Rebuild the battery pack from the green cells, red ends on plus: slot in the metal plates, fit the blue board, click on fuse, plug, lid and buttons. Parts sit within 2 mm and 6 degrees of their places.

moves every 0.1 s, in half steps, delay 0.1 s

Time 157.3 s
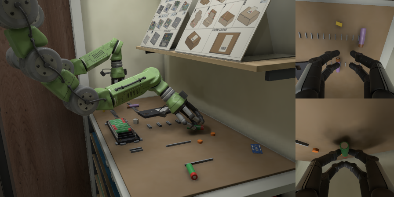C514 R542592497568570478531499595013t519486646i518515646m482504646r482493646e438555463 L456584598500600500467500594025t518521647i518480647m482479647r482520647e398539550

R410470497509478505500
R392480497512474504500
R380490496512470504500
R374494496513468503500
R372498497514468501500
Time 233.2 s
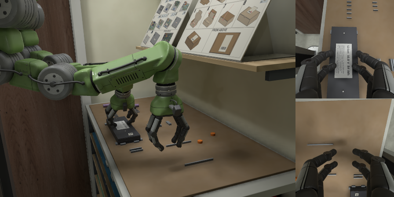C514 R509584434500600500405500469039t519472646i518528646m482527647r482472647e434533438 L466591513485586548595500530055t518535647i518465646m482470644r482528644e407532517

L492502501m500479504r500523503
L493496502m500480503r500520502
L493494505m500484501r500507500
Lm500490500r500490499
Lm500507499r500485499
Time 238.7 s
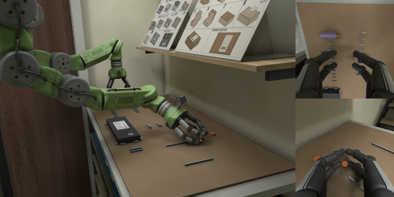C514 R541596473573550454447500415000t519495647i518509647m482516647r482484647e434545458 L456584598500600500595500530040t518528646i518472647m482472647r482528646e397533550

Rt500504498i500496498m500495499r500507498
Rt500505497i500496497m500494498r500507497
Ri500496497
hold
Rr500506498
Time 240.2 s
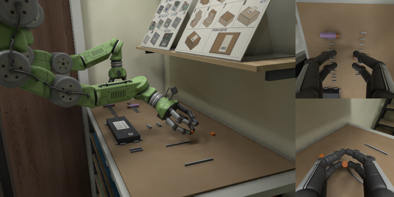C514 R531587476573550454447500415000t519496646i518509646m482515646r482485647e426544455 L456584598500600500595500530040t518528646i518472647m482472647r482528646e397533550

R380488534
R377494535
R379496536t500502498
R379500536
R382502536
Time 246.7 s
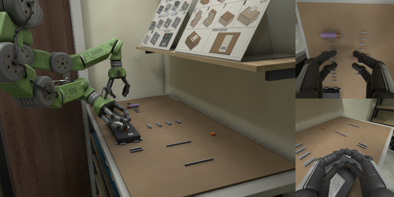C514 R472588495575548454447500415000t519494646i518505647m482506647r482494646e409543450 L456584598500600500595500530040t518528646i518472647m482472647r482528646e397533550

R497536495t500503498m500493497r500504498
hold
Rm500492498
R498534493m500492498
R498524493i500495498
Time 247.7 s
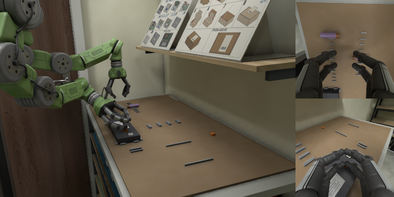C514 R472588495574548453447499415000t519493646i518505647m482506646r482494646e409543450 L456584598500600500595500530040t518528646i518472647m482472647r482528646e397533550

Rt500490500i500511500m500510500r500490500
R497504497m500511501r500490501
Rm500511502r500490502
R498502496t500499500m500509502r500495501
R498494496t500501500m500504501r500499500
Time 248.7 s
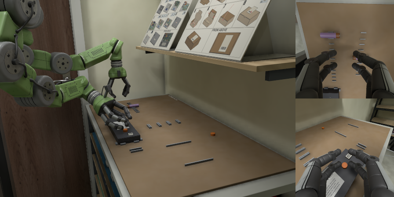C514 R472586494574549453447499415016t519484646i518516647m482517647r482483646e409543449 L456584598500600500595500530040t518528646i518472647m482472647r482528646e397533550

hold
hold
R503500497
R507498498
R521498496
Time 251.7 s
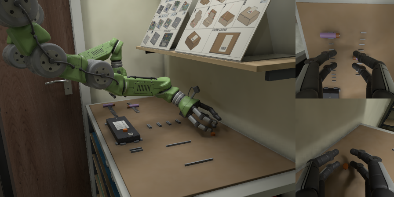C514 R556591489573550454447500415027t519478646i518522647m482521647r482479646e452535473 L456584598500600500595500530040t518528646i518472647m482472647r482528646e397533550

R499508494
R501520493t500502500i500497500m500497500r500502500
R501524493t500504500i500495500m500494500r500504500
R500520497r500504500
R497512497t500504500i500495500m500494500r500504500
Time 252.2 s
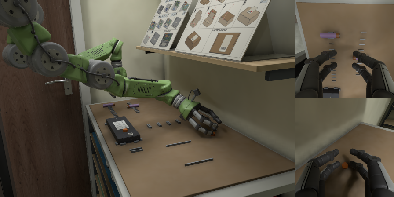C514 R557594488573550454447500415023t519480646i518519647m482519647r482480646e453536474 L456584598500600500595500530040t518528646i518472647m482472647r482528646e397533550

R497504497501498498500t500504500i500495500m500494500r500504500
R497500497t500504500i500495500m500494499r500504500
Rt500504500i500495500m500499499r500499500
Rt500504500i500495500
Rt500504501i500495500
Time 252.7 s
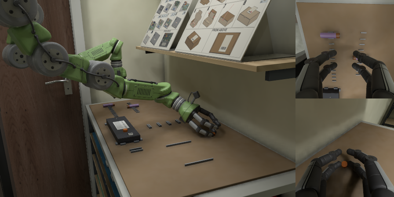C514 R556596488574550454447500415010t519486646i518512647m482514647r482483647e453536473 L456584598500600500595500530040t518528646i518472647m482472647r482528646e397533550

Rt500504501i500495500
Rt500505500i500495500
Rt500506500
Rt500503499i500496498m500495499r500505499
Rt500505497i500491495m500490497r500510497
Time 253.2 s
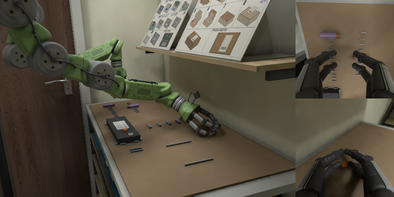C514 R556596488574550454447500415000t519493647i518506647m482515647r482482647e453536473 L456584598500600500595500530040t518528646i518472647m482472647r482528646e397533550

Rt500502497i500495497m500495498r500505498
Rt500502498
Rt500502499
R498496499r500504499
R498490499
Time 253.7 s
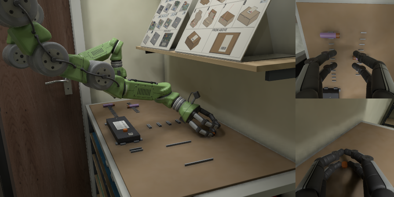C514 R556596488574550454447500415000t519492646i518505646m482514646r482484646e453536473 L456584598500600500595500530040t518528646i518472647m482472647r482528646e397533550

R496476499
R489462501502498501500
R466458511501492506500
R437460524501482508500
R411470537504474511500
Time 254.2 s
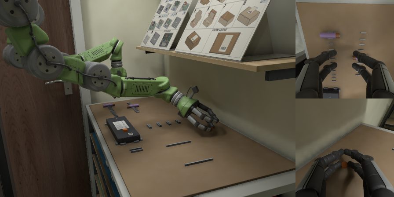C514 R554590490574551457450500414000t519492646i518505646m482514646r482484646e448537471 L456584598500600500595500530040t518528646i518472647m482472647r482528646e397533550

R392478544504470511500
R383486550504466511500
R379490551502462510500
R378490553502462507500
R378492553503462505500
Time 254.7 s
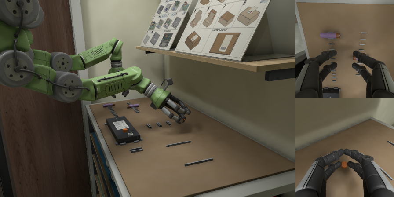C514 R530585500578559477472499404000t519492646i518505646m482514646r482484646e425542459 L456584598500600500595500530040t518528646i518472647m482472647r482528646e397533550

R376496555503460503500e436498443 Le502502501
R376498555503460500500
R376500555503460497500
R376504555504460495500
R378506553503462493500
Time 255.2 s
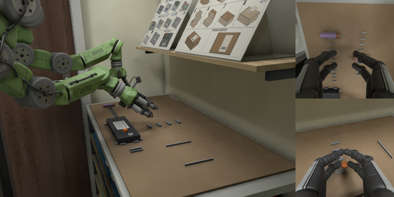C514 R496583517579560509510501401000t519492646i518505646m482514646r482484646e409543444 L456584598500600500595500530040t518528646i518472647m482472647r482528646e397533550

R381508553503462490500
R390508547503466490500t500502499i500497499
R401508543503470490500
R424510534503476490500
R448516523502482491500
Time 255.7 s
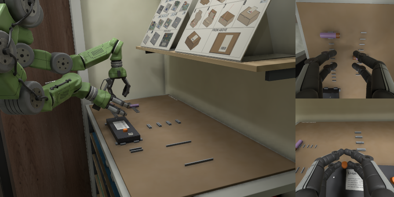C514 R467584531578553534539501408000t519492646i518505646m482514646r482484646e406544434 L456584598500600500595500530040t518528646i518472647m482472647r482528646e397533550

R470516512t500503499
R486512504
R496506499
hold
hold
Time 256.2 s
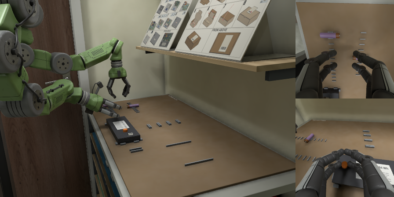C514 R460587534577550540547500411000t519492646i518505646m482514646r482484646e406545433 L456584598500600500595500530040t518528646i518472647m482472647r482528646e397533550

hold
hold
hold
hold
hold
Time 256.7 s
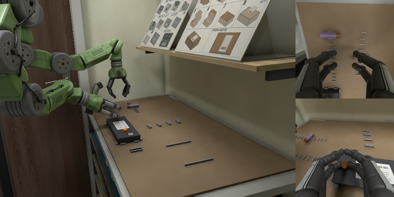C514 R460588534577550540547500412000t519492646i518505646m482514646r482484646e406545433 L456584598500600500595500530040t518528646i518472647m482472647r482528646e397533550

R499502502
R499504502503498500500
R497504500
R498504499
hold
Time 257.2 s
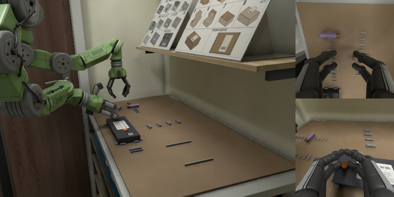C514 R460588535576550541547501412000t519492646i518505646m482514646r482484646e406546432 L456584598500600500595500530040t518528646i518472647m482472647r482528646e397533550

R500502497t500502499
R498502499
R498504499
R498502499
R498502499
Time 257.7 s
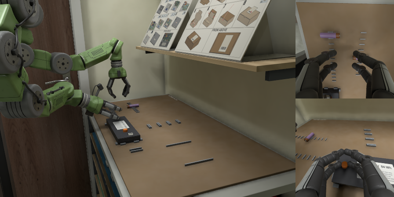C514 R460590535576550542547501412000t519492646i518505646m482514646r482484646e406546433 L456584598500600500595500530040t518528646i518472647m482472647r482528646e397533550

hold
hold
hold
hold
Rt500500499i500500499m500497499r500502499
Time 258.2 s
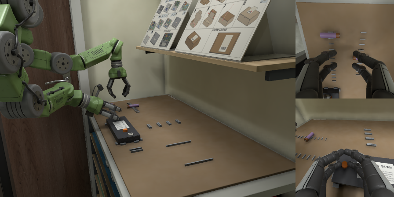C514 R460590535576550542547501412000t519492646i518505646m482514646r482484646e406546433 L456584598500600500595500530040t518528646i518472647m482472647r482528646e397533550

Rt500493500i500508500m500502500r500499500
Rt500489500i500513500m500505500r500497500
Rt500490501i500512501
Ri500508501m500504501
Rm500503501
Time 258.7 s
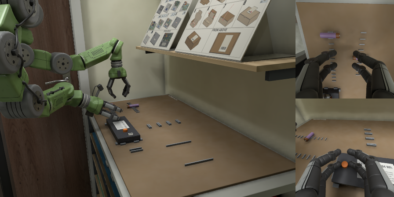C514 R460590535576550542547501412017t519482646i518516646m482517646r482482646e406546433 L456584598500600500595500530040t518528646i518472647m482472647r482528646e397533550

R500494497m500503501
R500490497
R495484496m500501500
R493480497m500499500
R493484497
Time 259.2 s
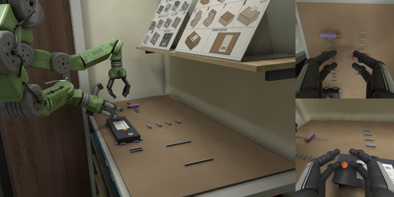C514 R460588534576550542547501412022t519481647i518519647m482521647r482481646e406546432 L456584598500600500595500530040t518528646i518472647m482472647r482528646e397533550

hold
hold
Rt500503500i500497500m500497500r500501501
Rt500505500i500495500m500494500r500504501
Rt500505500i500494500
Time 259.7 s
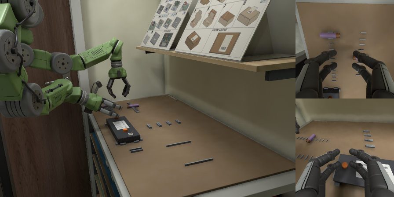C514 R459586534576550542547501412021t519481647i518519647m482519647r482481646e406545432 L456584598500600500595500530040t518528646i518472647m482472647r482528646e397533550

Rt500505500i500494500m500494500r500506500
Rt500505500i500494500m500494500r500506500
Rt500505500i500494500m500494500r500506500
Rt500505500i500494500m500494500r500506500
Rt500505500i500494500m500494500r500507500
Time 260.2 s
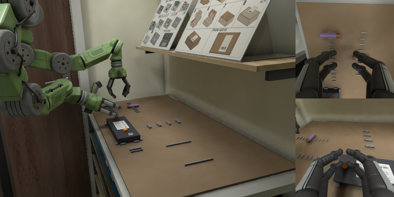C514 R459586534576550542547501412004t519490647i518510647m482510647r482489647e406545432 L456584598500600500595500530040t518528646i518472647m482472647r482528646e397533550

R498500499t500503499i500495498m500495498r500505498
R498508499t500514493i500479489m500479489r500521489
R498518499t500521488i500470481m500470481r500530481
R498520499t500514493i500480489m500480489r500520489
R498524496t500506497i500491496m500491496r500509496
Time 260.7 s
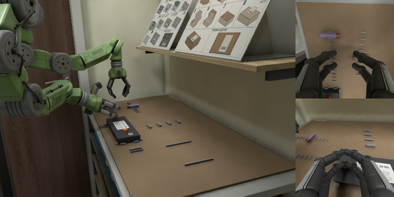C514 R459588534576549542547501412000t519494646i518505646m482505646r482495646e406546432 L456584598500600500595500530040t518528646i518472647m482472647r482528646e397533550

R499530494t500502499i500496499m500496499r500504499
R499534494i500496498m500497498r500503498
Rt500502499i500496498
Rm500496499
Ri500496498
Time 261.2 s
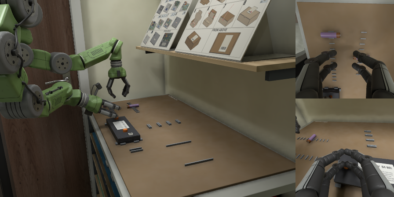C514 R459588535577547543548502412000t519493646i518506647m482506645r482494646e406546433 L456584598500600500595500530040t518528646i518472647m482472647r482528646e397533550

hold
R498522490
R498512490
R499506492
R499502492m500497499r500504498
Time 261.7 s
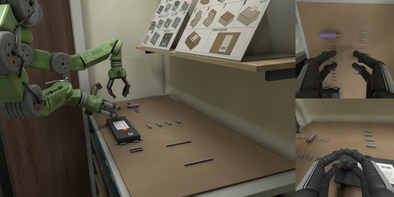C514 R459588535577548542548501412000t519493646i518506646m482505645r482493646e406546433 L456584598500600500595500530040t518528646i518472647m482472647r482528646e397533550

Rt500500499i500500499m500501500r500501499
Rt500494500i500507500m500508501r500495500
Rt500490500i500511500m500513501r500491500
R498502496i500510501m500513502r500491501
Rm500512502
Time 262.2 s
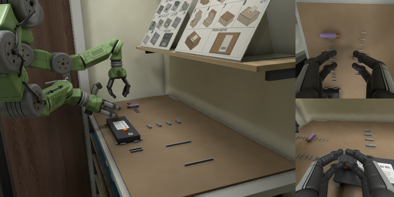C514 R459588535576549542547501412003t519489646i518509646m482507645r482490646e406546432 L456584598500600500595500530040t518528646i518472647m482472647r482528646e397533550

Rt500499500r500498500
R498492499m500501500
R498486499t500501500i500499500m500498500r500501500
R497488497i500499500m500497500
hold
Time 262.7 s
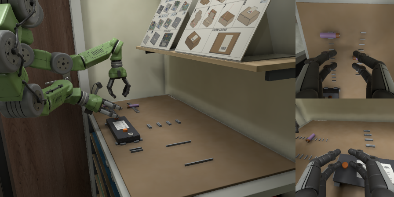C514 R459587534576550542547501412018t519483646i518517647m482519647r482483646e406545432 L456584598500600500595500530040t518528646i518472647m482472647r482528646e397533550

hold
Rt500501500m500499500r500501500
Rm500499500
hold
hold
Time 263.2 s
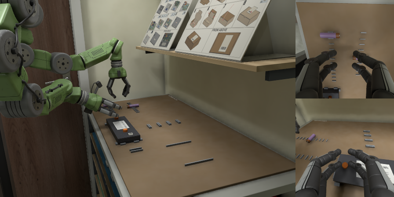C514 R459587534576550542547501412015t519484646i518516647m482516647r482484646e406545432 L456584598500600500595500530040t518528646i518472647m482472647r482528646e397533550

hold
hold
hold
hold
hold
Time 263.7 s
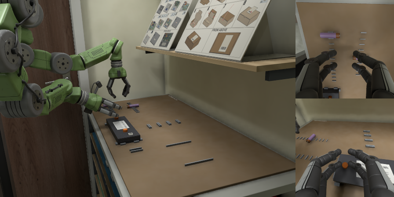C514 R459586534576550542547501412015t519485646i518516647m482516647r482484646e406545432 L456584598500600500595500530040t518528646i518472647m482472647r482528646e397533550

hold
hold
hold
hold
hold
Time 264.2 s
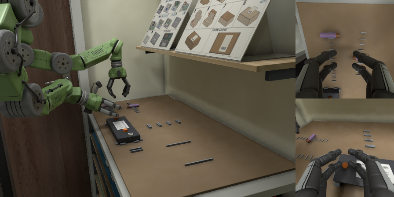C514 R459586534576550542547501412015t519485646i518516647m482516647r482484646e406545432 L456584598500600500595500530040t518528646i518472647m482472647r482528646e397533550

hold
hold
hold
hold
hold
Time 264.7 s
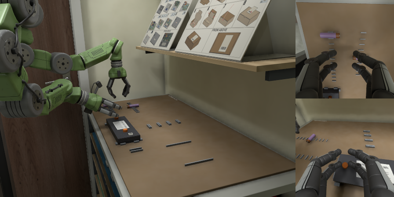C514 R459587534576550542547501412015t519485646i518516647m482516647r482484646e406545432 L456584598500600500595500530040t518528646i518472647m482472647r482528646e397533550

hold
hold
hold
hold
hold
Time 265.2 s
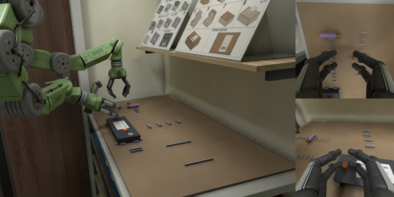C514 R459587534576550542547501412015t519485646i518516647m482516647r482484646e406545432 L456584598500600500595500530040t518528646i518472647m482472647r482528646e397533550

hold
hold
hold
hold
hold
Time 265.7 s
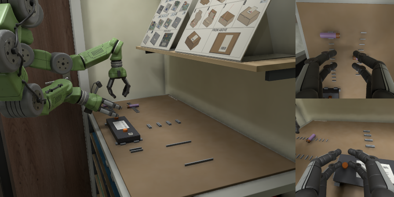C514 R459587534576550542547501412015t519485646i518516647m482516647r482484646e406545432 L456584598500600500595500530040t518528646i518472647m482472647r482528646e397533550

hold
hold
hold
hold
hold
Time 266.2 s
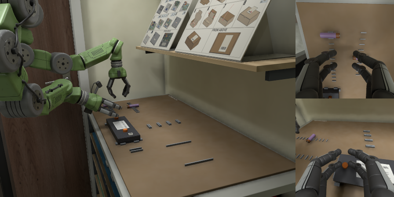C514 R459587534576550542547501412015t519485646i518516647m482516647r482484646e406545432 L456584598500600500595500530040t518528646i518472647m482472647r482528646e397533550

hold
R497492497t500496500i500503500m500503500r500496500e500512497 Lt500502500i500498500m500497500r500503500e500512500
R494480498t500490500i500509500m500509500r500491500e501508496
R487458494t500486500i500514500m500514500r500486500e501494493 Lt500502500m500498500r500502500e502506501
R481434492
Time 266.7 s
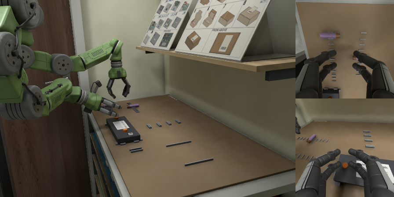C514 R458585534576550542547501412023t519480646i518519647m482519647r482481646e406547431 L456584598500600500595500530043t518529646i518471647m482470647r482530646e397534550

R475428490
R476430491
R482450493
R491472495
R497488497
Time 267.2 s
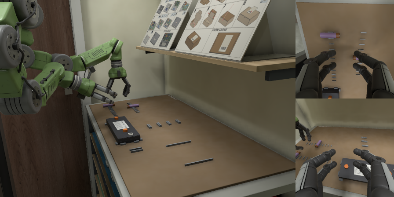C514 R453569532576550542548501412044t519470646i518530647m482530647r482470647e407542429 L456584598500600500595500530044t518530646i518470647m482470647r482530646e397534550

hold
hold
hold
R497498497
hold
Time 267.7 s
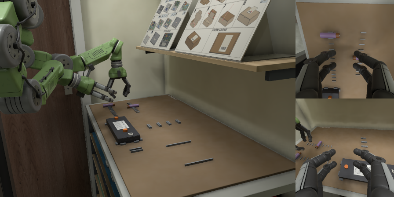C514 R453568532576550542547501412044t519470646i518530647m482530647r482470647e407542429 L456584598500600500595500530044t518530646i518470647m482470647r482530646e397534550

hold
R498500499
hold
hold
hold
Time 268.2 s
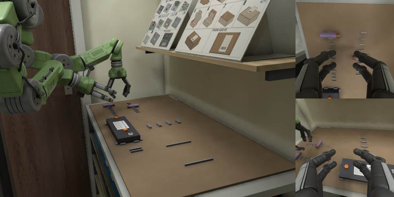C514 R453568532576550542547501412044t519470646i518530647m482530647r482470647e407542429 L456584598500600500595500530044t518530646i518470647m482470647r482530646e397534550

hold
hold
hold
hold
hold
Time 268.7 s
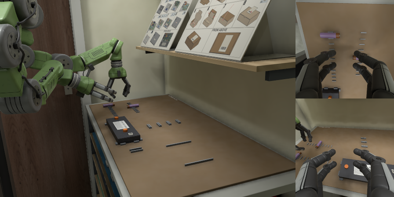C514 R453568532576550542547501412044t519470646i518530647m482530647r482470647e407542429 L456584598500600500595500530044t518530646i518470647m482470647r482530646e397534550

hold
hold
hold
hold
hold
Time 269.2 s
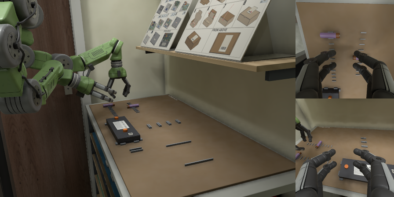C514 R453568532576550542547501412044t519470646i518530647m482530647r482470647e407542429 L456584598500600500595500530044t518530646i518470647m482470647r482530646e397534550

hold
hold
hold
hold
hold
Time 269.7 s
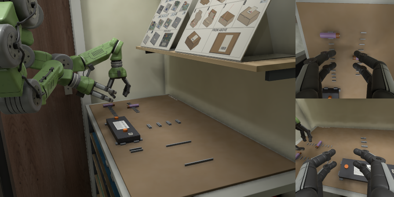C514 R453568532576550542547501412044t519470646i518530647m482530647r482470647e407542429 L456584598500600500595500530044t518530646i518470647m482470647r482530646e397534550

hold
hold
hold
hold
hold
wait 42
done
